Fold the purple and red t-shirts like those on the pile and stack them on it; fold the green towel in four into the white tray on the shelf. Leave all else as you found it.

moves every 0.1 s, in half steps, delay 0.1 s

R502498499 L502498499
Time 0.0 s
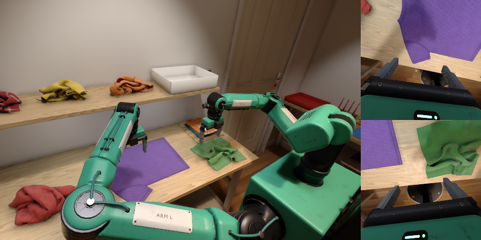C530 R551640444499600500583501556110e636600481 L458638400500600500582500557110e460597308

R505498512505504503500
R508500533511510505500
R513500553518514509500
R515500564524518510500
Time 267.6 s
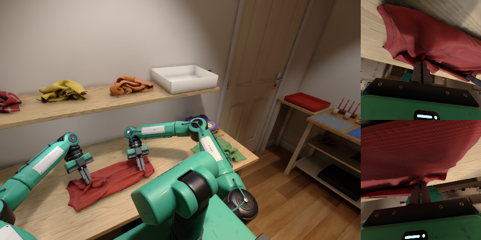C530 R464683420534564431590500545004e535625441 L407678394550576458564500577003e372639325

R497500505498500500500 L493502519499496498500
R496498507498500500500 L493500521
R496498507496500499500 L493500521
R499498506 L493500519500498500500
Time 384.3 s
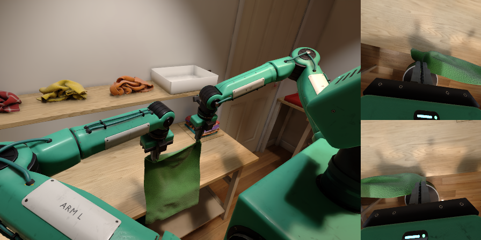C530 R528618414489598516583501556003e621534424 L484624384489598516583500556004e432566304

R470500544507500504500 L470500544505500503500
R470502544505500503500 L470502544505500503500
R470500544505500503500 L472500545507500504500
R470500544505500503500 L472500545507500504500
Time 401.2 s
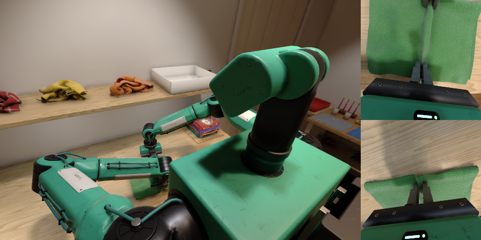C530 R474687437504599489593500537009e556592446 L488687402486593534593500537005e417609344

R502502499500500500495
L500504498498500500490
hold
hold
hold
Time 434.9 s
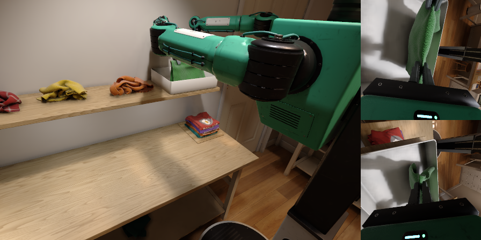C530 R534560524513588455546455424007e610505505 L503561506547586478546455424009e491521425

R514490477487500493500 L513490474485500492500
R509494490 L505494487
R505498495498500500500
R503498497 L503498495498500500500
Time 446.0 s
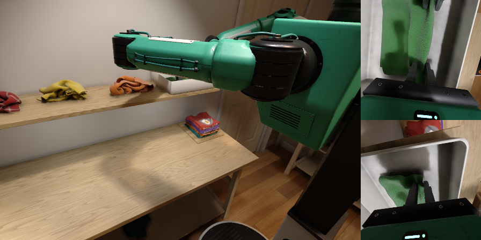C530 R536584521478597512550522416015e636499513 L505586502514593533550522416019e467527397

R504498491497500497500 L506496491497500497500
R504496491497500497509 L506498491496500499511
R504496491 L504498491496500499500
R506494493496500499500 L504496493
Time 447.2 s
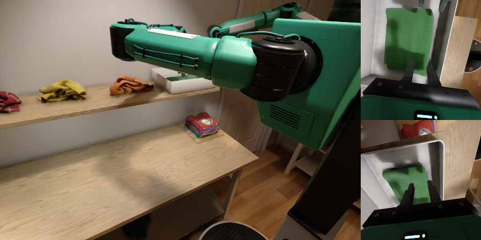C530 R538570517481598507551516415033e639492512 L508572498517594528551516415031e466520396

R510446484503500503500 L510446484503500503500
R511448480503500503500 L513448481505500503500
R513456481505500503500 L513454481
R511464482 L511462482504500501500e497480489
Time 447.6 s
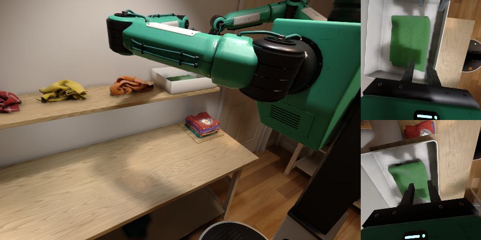C530 R540559514480597510550519416033e643486510 L510561496515594530551519416031e465515393

R507478489502500500500 L505480489
hold
R500500498
L502500499
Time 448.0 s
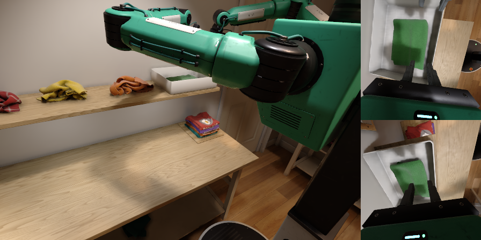C530 R541554511479597512550521416033e645484509 L511556493515593532551521416031e465512391

hold
hold
R503496495 L503496495
R503496495 L505496495
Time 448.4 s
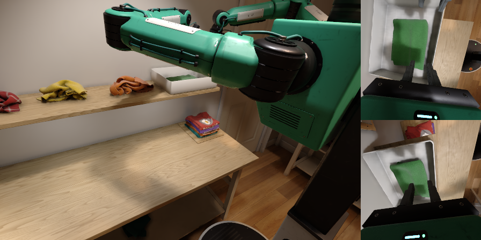C530 R541554512479597512550521416033e645484509 L511556493515594532551520416031e464512391

hold
hold
L500498498
hold
R507496489500500500503 L505496489500500500505
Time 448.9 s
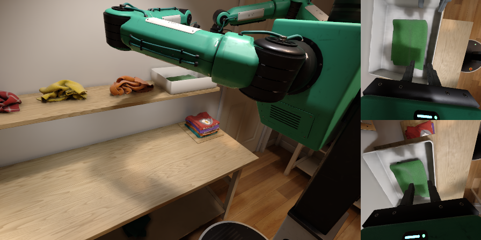C530 R541554511479597512550521416033e645484509 L511556493515594532551520416031e464512391

R520490472 L514490469
R533482453498500500504e520482495 L522484446498500500510
R543480437497500497500 L530482429
R549482430497500497505 L535484420496500499505
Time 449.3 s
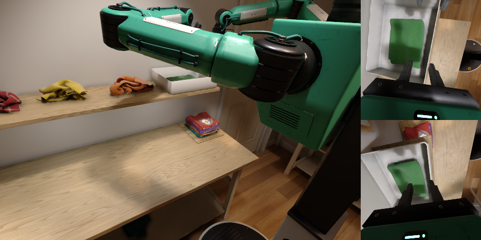C530 R546552505479597511550520416040e650480508 L514554486515594531551520416041e462510386

R551490428497500497500 L533490418
R553496431497500497504 L532494422497500497504e487494462
R554500433496500499500 L534500422495500497500e489494464
R556504434496500499503 L537504421495500497503e490498466
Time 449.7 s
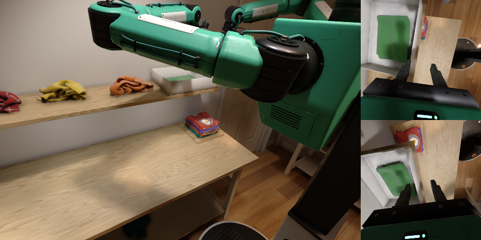C530 R556550490481598509550517415049e657477507 L521552470516594530551518416050e459509377

R558508434497500497500 L537508421e492500467
R555512438497500497503e524494496 L535512426496502499500
R549512446e521496497 L531514436
R539510460496500499500e515498498 L523512452496500499500
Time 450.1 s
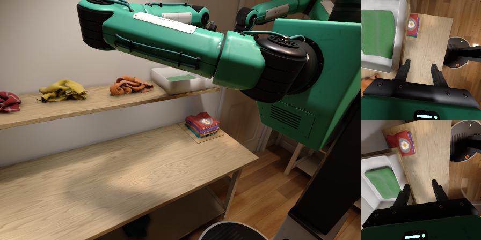C530 R566552479482598507551515415055e661476506 L528554456517594528551516415053e457509371

R522508479e506502500 L513508474
Re500504502 L504502491498500500503
hold
hold
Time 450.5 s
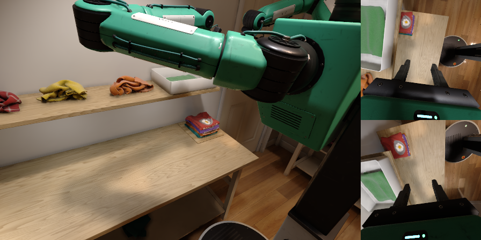C530 R571554474482598505551514415055e664476505 L531556449518595526551514415056e457509369

hold
hold
hold
hold
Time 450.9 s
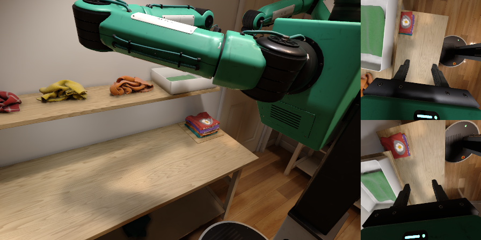C530 R571554474482598505551514415055e664476506 L531556449518595526551514415056e457509369

hold
hold
hold
hold
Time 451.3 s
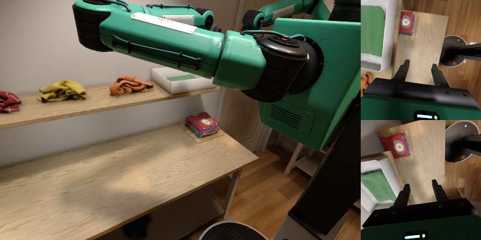C530 R571554474482598505551514415055e664476506 L531556450518595526551514415056e457509369

hold
hold
hold
hold
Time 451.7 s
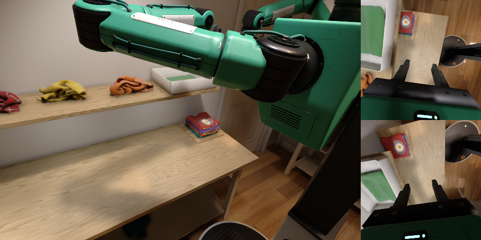C530 R571554474482598505551514415055e664476506 L531556449518595526551514415056e457509369

hold
hold
hold
hold
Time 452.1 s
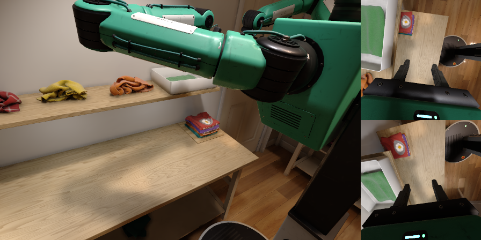C530 R571554474482598505551514415055e664476506 L531556449518595526551514415056e457509369

done
